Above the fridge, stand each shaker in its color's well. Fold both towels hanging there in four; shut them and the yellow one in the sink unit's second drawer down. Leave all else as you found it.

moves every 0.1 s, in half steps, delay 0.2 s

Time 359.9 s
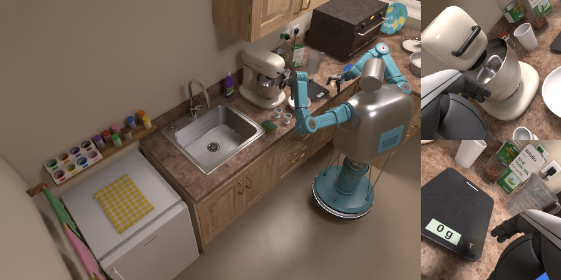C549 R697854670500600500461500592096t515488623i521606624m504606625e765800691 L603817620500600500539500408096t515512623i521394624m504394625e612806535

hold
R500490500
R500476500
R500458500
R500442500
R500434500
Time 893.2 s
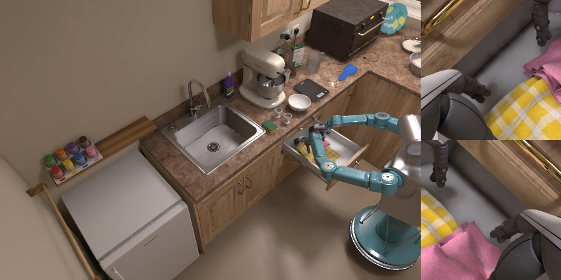C549 R674932626500599489431507572096t515488623i521603625m504606625e763875603 L643933601511599498556493418096t515512623i521394624m504394625e652876509

R510512488 L509510489
R507516493 L505518492498500496500
R505516496498500499500 L503518495
R502512497 L502512497
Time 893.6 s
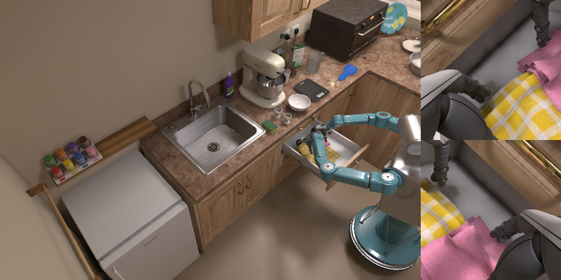C549 R676932622503599486431512571096t515488623i521603625m504606625e765875605 L646932598513599495556488418096t515512623i521394624m504394625e651875507

R501506498
hold
hold
hold
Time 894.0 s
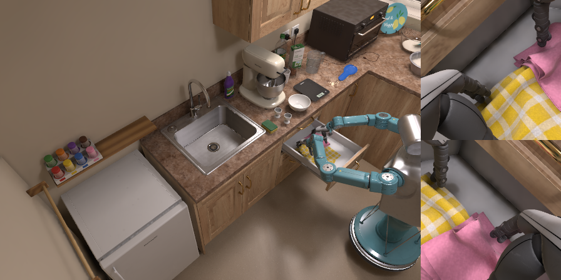C549 R677934621503599485431513571096t515488623i521603625m504606625e766876604 L647935597515599494556487418096t515512623i521394624m504394625e651877506

hold
R500502500 L500502500
hold
R500502500 L500502500
R500502500 L500502500
hold
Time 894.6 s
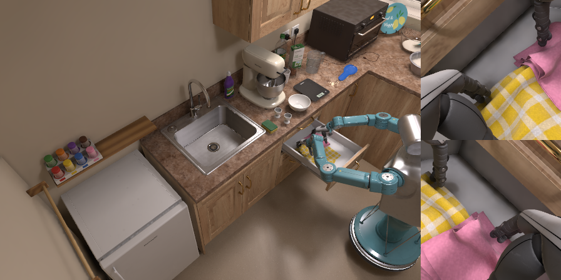C549 R677934621503599485431513571096t515488623i521603625m504606625e766876604 L647935597515599494556487418096t515512623i521394624m504394625e651877506

R500502500 L500502500
R500502500 L500502500
R500502500
R500502500 L500502500
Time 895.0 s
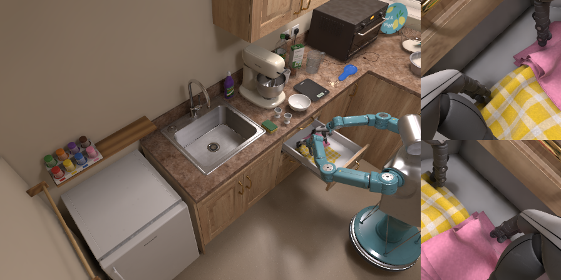C549 R677935621503599485431513571096t515488623i521603625m504606625e766876604 L647936597515599494556487418096t515512623i521394624m504394625e651877506

R500504500
L500502500
R500502500
R500502500 L500502500
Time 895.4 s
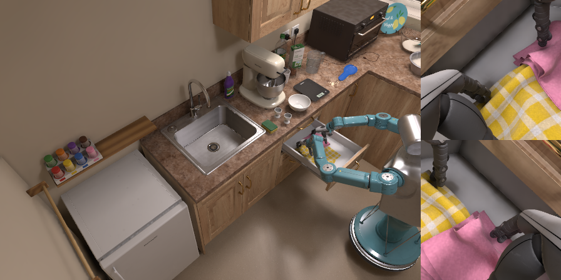C549 R677935621503599485431513571096t515488623i521603625m504606625e765877604 L647936597515599494556487418096t515512623i521394624m504394625e651877506

R499502502 L499502502
R495502504 L497502505
R493502507 L495500508
R493502507 L495500508
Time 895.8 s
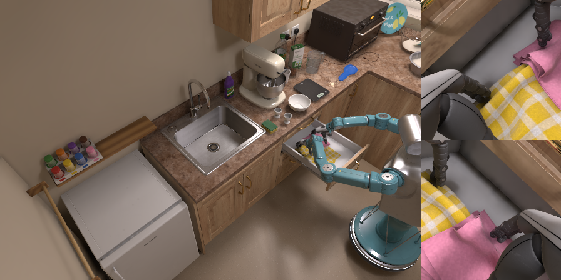C549 R677936622503599485431513571096t515488623i521603625m504606625e765877604 L646937597515599494556487418096t515512623i521394624m504394625e651877507

R493502507 L495502508
R493502507 L493502507
R495502508 L493502507
R495502508 L495502508
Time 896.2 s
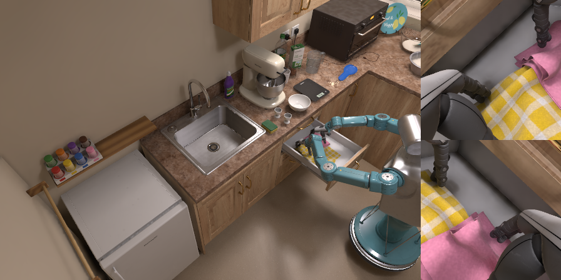C549 R675936623503599485431513571096t515488623i521603625m504606625e763877603 L645937599515599494556487418096t515512623i521394624m504394625e652877508

R493504507 L495502508
R493504507 L492502509
R495504508 L493502507
R493502507 L493502507
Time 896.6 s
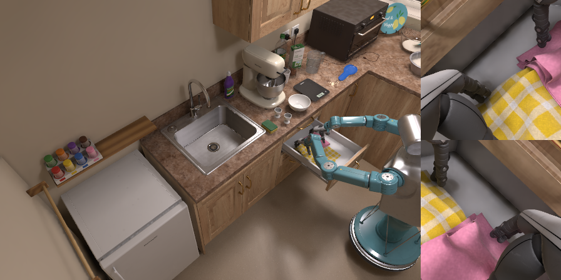C549 R674937625503599485431513571096t515488623i521603625m504606625e761877601 L644937600515599494556487418096t515512623i521394624m504394625e653878510

R493502507 L495502508
R492504509 L493504507
R492504509 L493504507
R493502507 L495502508
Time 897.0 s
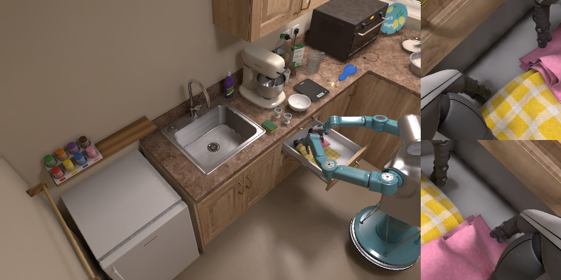C549 R673938627503599485431513571096t515488623i521603625m504606625e759877599 L642938602515599494556487418096t515512623i521394624m504394625e655878512

R495502508 L495502508
R495504508 L493504507
R493504507 L493504507
R493502507 L495504508
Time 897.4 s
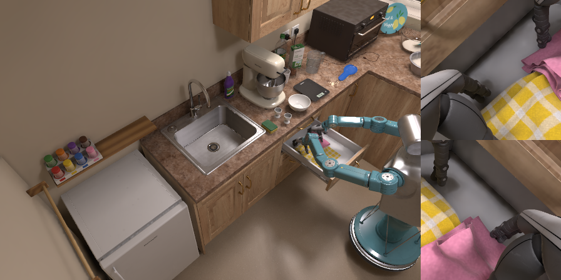C549 R671938629503599485431513571096t515488623i521603625m504606625e756876596 L641938604515599494556487418096t515512623i521394624m504394625e656878514

R496502507 L496502507
hold
hold
L500500500
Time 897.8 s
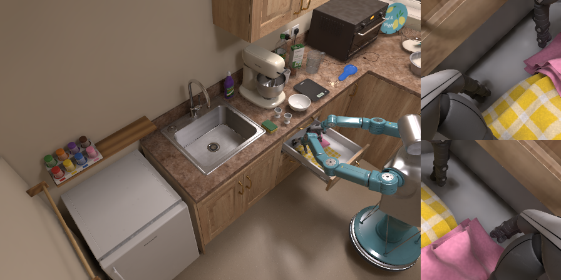C549 R670939630503599485431513571096t515488623i521603625m504606625e752875593 L640939605515599494556487418096t515512623i521394624m504394625e658878517

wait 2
R501494498 L502494497
R504488493502500501500 L504488493501500503500
R509480489503500502500 L508482488502500504500
R514476485503500502500 L513478484504500505500
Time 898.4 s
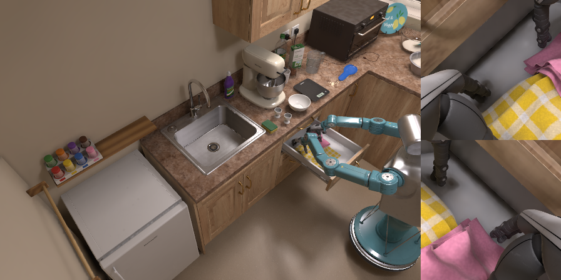C549 R670939630503599485431513571096t515488623i521603625m504606625e752875593 L640939605515599494556487418096t515512623i521394624m504394625e658878516

R515478481 L517480480502500501500
R518486476 L520488477
R520494477497500498500 L518496476497500498500
R519498479 L517500478497500498500
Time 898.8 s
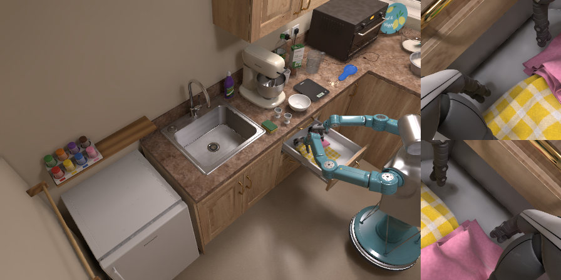C549 R673934627501599487431510571096t515488623i521603625m504606625e760876601 L643934602512599496556490418096t515512623i521394624m504394625e653877511

R514508483497500498500 L513508484
R509516489 L508516491499500497500
R503516495 L505516496
R502512497 L501510498498500499500
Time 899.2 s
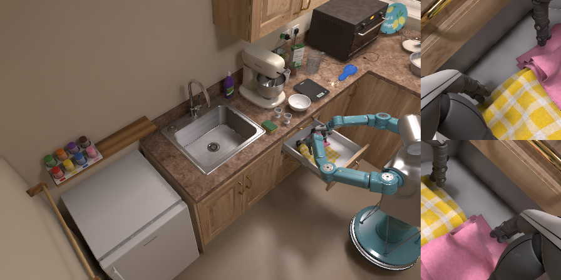C549 R676934622503599486431512571096t515488623i521603625m504606625e765877604 L646934597513599494556488418096t515512623i521394624m504394625e651877507

R501506498 L500506500
hold
hold
hold
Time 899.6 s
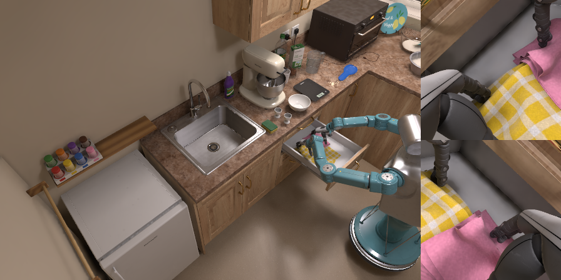C549 R677936621503599485431513571096t515488623i521603625m504606625e765878604 L647937597514599494556487418096t515512623i521394624m504394625e651878507

R500502500 L500502500
R500504500 L500504500
R500506500 L500506500
R500508500 L500506500
R500508500 L500508500
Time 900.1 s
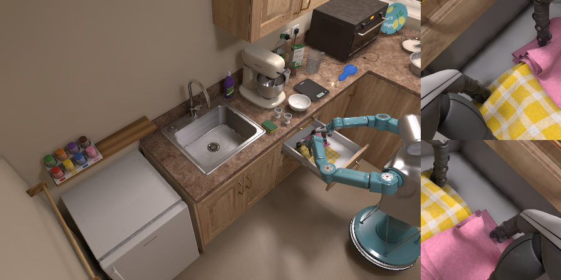C549 R677937621503599485431513571096t515488623i521603625m504606625e765878604 L647938597514599494556487418096t515512623i521394624m504394625e652879507

R500508500 L500508500
R500506500 L500506500
R500506500 L500506500
R500506500 L500508500
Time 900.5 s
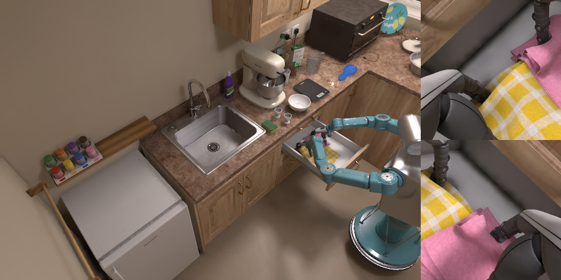C549 R677939621503599485431513571096t515488623i521603625m504606625e765879603 L647939597514599494556487418096t515512623i521394624m504394625e652879507

R500508500 L500508500
R500500500 L500500500
Ri500503499
Ri500504499 Lm501499500
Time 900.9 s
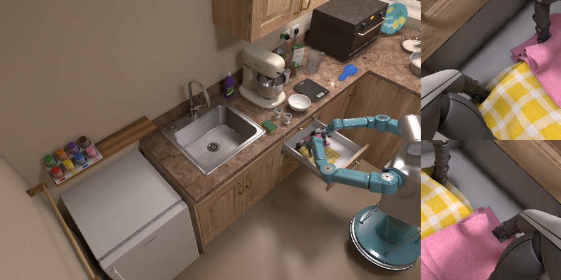C549 R677940621503599485431513571096t515488623i521603625m504606625e765880603 L647940597514599494556487418096t515512623i521394624m504394625e652880507

Ri500502499
hold
Lm500499500
hold
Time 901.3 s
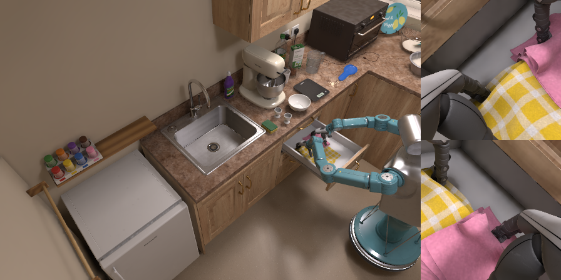C549 R677939621503599485431513571096t515488623i521604625m504606625e765880603 L647940597514599494556487418096t515513623i521394624m504394625e652880507

Ri500504499
R498502499i500505498 L498502499
hold
R500504500i500502499 L498504499
R500504500 L500504500
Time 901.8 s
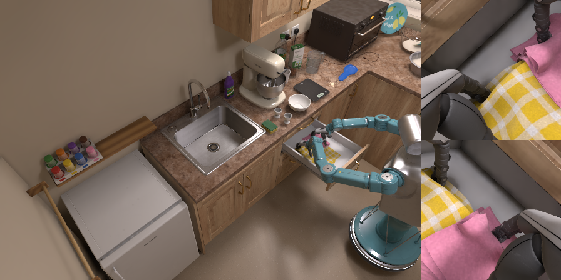C549 R677939621503599485431513571096t515488623i521604625m504606625e765880603 L646940597514599494556487418096t515513623i521394624m504394625e652880507

R500504500
R500506500i500504499 Lm499499500
Ri500505498 L501504498
Ri500505498
Ri500503499m501501500
